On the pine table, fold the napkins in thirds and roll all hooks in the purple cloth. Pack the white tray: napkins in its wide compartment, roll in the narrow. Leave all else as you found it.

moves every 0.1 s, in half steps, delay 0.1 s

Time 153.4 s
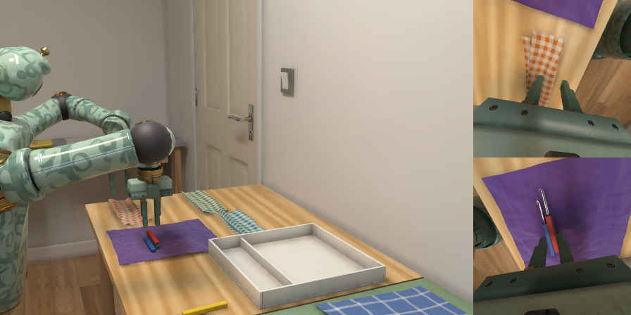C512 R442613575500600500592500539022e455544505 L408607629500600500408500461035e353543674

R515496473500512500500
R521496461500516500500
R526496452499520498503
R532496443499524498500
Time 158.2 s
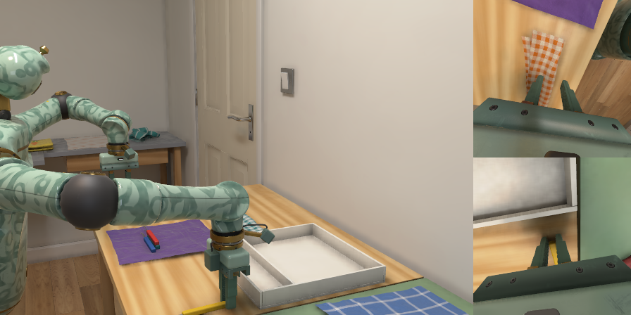C512 R496626487500600500544500410016e442555442 L408607629500600500408500461035e353542673

R499500498
R499500498500500500496
hold
hold
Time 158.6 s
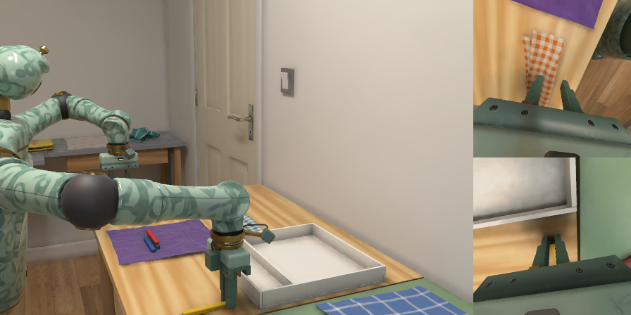C512 R496626487500600500544500410012e442555442 L408607629500600500408500461035e353542673

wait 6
R498484501500506500500
R497468502500510500500
R498460507500512500500
R495464509500512500500
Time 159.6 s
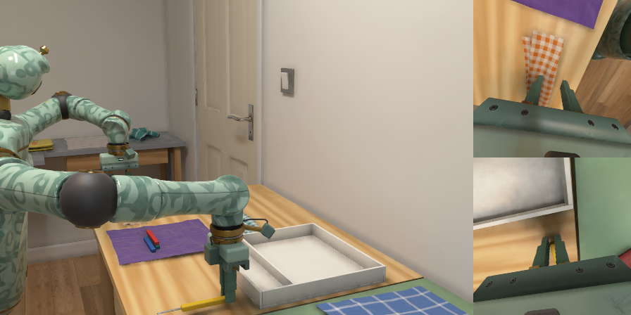C512 R495620488500600500539500408012e441554441 L408607629500600500408500461035e353542673

R494472512500514500500
R494478512500516500500
R491484515500518500500
R488490520500520500500
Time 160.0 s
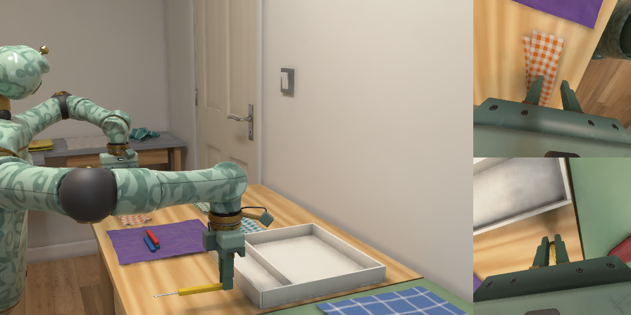C512 R494616490500600500528500404012e442552442 L408607629500600500408500461035e353542673

R482492526500522500500
R476494531500522500500
R471494538500526500500e506494508
R466494544500528500500e507492509
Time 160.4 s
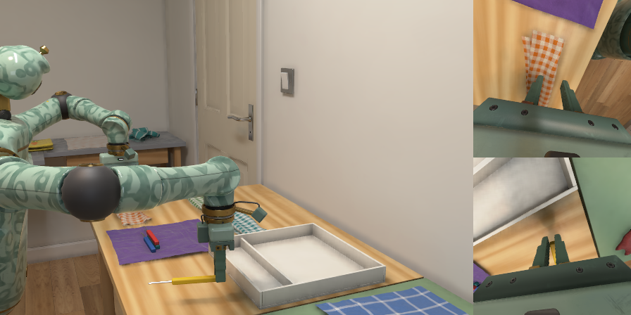C512 R489615497500600500510500401012e443552443 L408607628500600500408500461035e353543673

R461494548500530500500e509492515
R458492550501532502500
R456494554501534502500
R454498556501534502500
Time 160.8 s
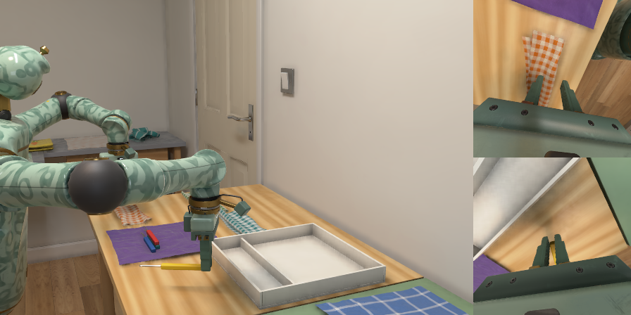C512 R481613508500600500487500401012e445550447 L408607628500600500408500461035e353542673

R454496561500534500500
R449496562500534500500
R447496562500536500500
R449496562501536502500
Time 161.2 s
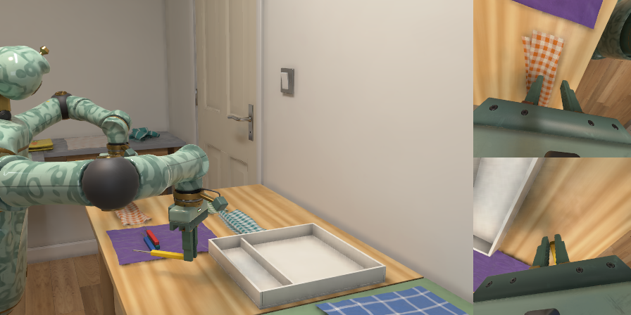C512 R471613521500600499462499407012e449551453 L408607629500600500408500461035e353542673

R451496561501536502500
R451496561501534502500
R453498560502534499500e520498548
R455498560502532499500
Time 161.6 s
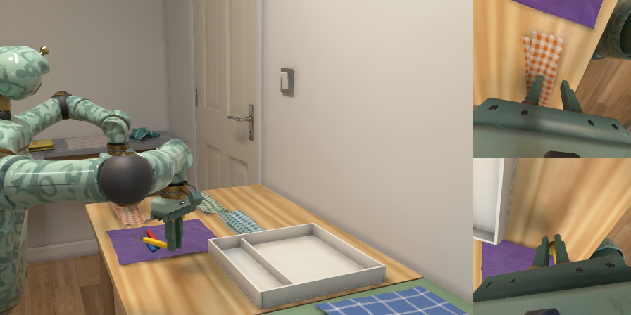C512 R461613534500600500440500420012e453551463 L408607629500600500408500461035e353543673

R457498556501530502500
R461496551501530502500
R464496545500528500500
R467498543500526500500
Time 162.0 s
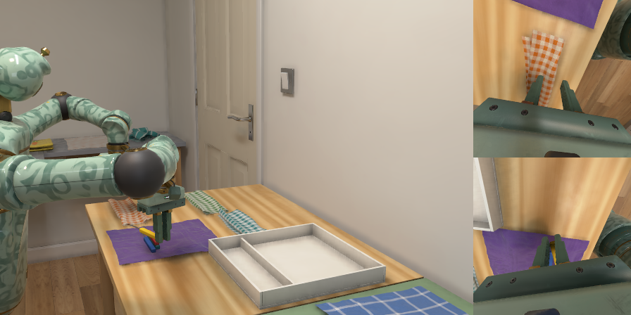C512 R453612545500600500424500435012e456552474 L408607628500600500408500461035e353543674

R475500540501524502500
R480500533501520502500
R484502528500518500500
R486506524502516499500
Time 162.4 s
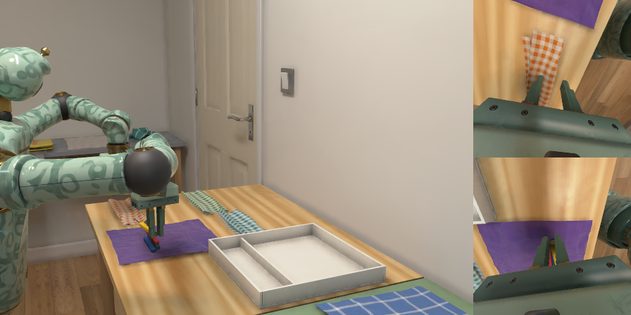C512 R448612553499600500415499448012e458553482 L408607629500600500408500461035e353543674

R489512521502514499500
R489516519500514500500
R491520517500512500500
R493520513500510500500
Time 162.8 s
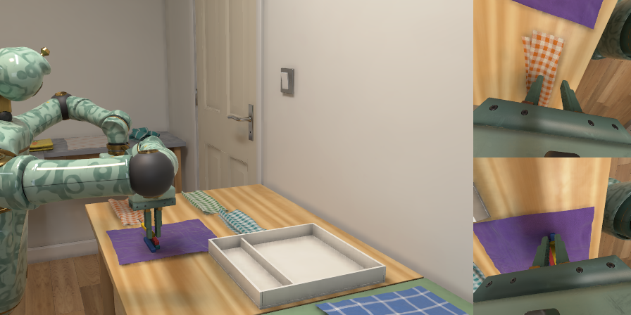C512 R446616557500600500410500457012e458556487 L408607629500600500408500461035e353543674

R495512506500506500500
R497504502
hold
hold
hold
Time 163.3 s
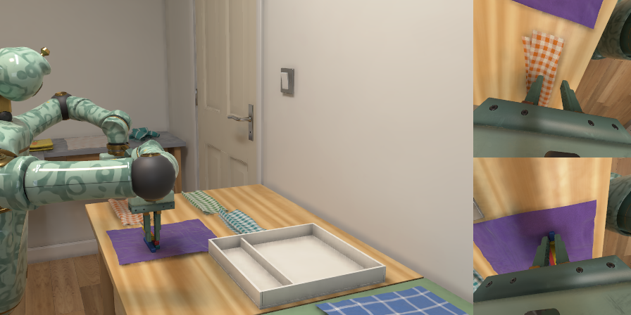C512 R446618558500600500409500459012e458557488 L408607629500600500408500461035e353543674

R501500494
R501504492
R501506492500502500500
R499506493
R501506494
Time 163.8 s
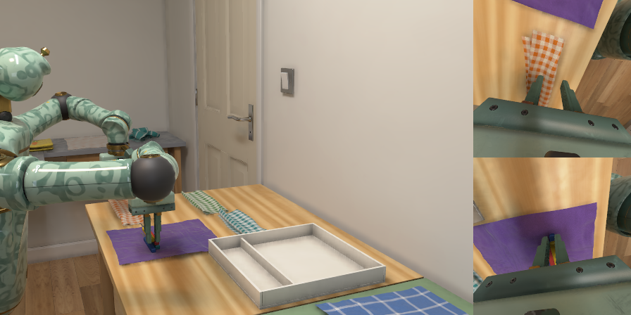C512 R446619557500600500408500460012e458558486 L408607629500600500408500461035e353543674

R500506497
R499506498
R498506501
R500506500
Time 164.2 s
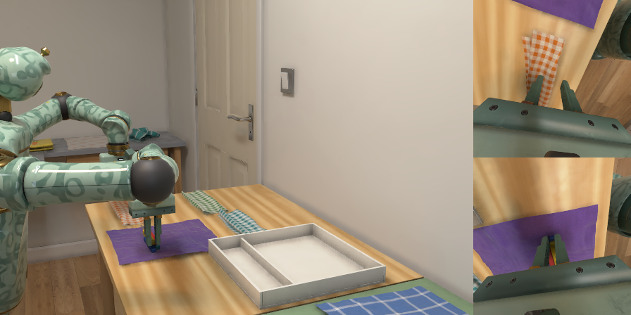C512 R446620556500600500408500460012e458559486 L408607629500600500408500461035e353543674

R500504500
R499504498
R499504498
R500504500
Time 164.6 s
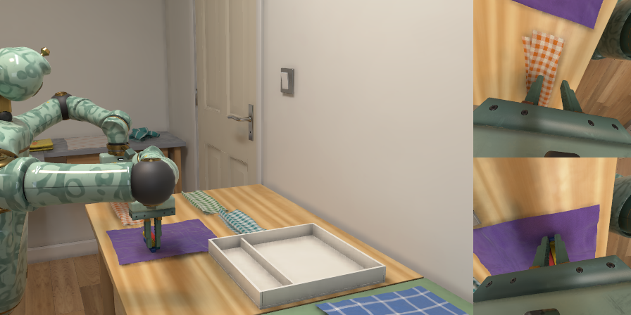C512 R446622556500600500408500460012e458560486 L408607629500600500408500461035e353543674

R498504501
R498506501
R499506498
R499498498
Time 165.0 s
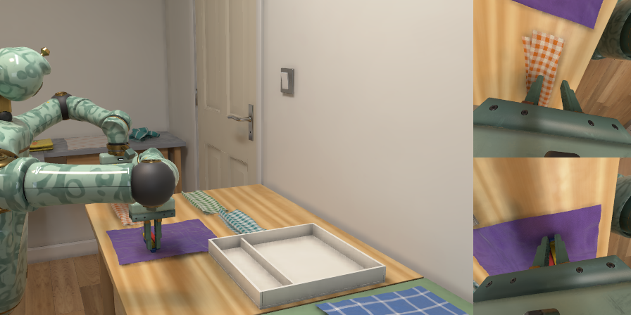C512 R446623556500600500408500460012e458560486 L408607629500600500408500461035e353543674

hold
hold
hold
hold
hold
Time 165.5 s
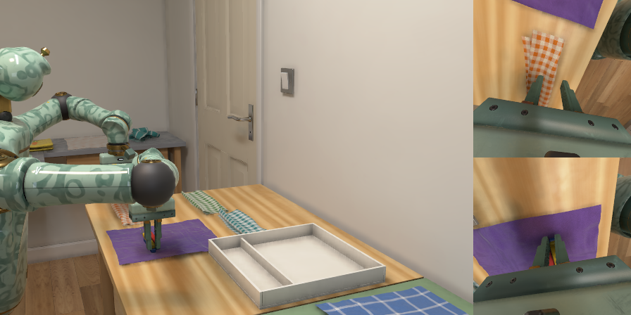C512 R446623556500600500408500460012e458560486 L408607629500600500408500461035e353543674

R500500500500500500510 L500500490
L500502480
R499498498 L500504474
R499494498 L502504473
R499484498 L501504472
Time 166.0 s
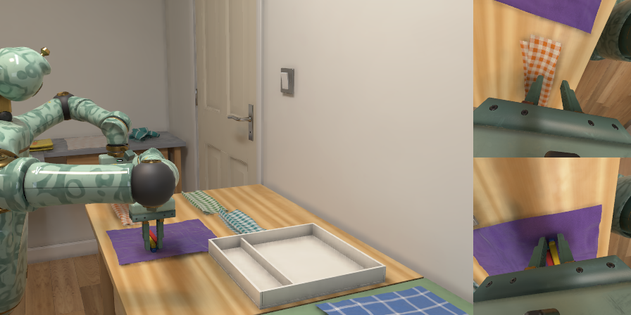C512 R446623556500600499408500460022e458560486 L409608625500600500408500461035e356543672

R500474497 L500506470
R502468496 L501506469
R501470492 L503506468
R497482490 L503508462
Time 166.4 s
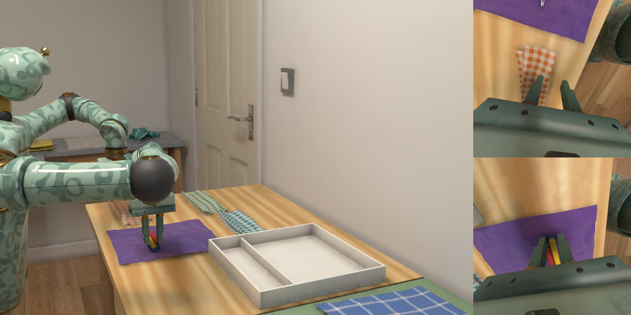C512 R446617556500600500408500460022e458557485 L409609618500600500408500461035e362543670

R492494486500500500506 L504510456
R481500482 L505510451
R473502478500500500504 L506512445500500500503
R468502474 L506514445
